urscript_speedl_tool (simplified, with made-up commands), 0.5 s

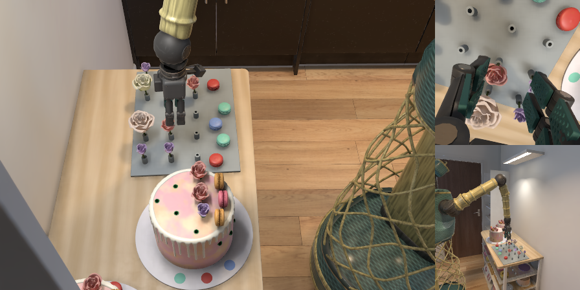R -119 1019 874, -5 100 -1, 13 -1 -99, 55. Camera 1169, 0 80 60, 100 0 0

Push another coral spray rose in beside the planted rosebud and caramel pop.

speedl(in_tool([-0.002, -0.017, 0.034, 0.00, 0.00, 0.10]), a=5)
rq_move(130)
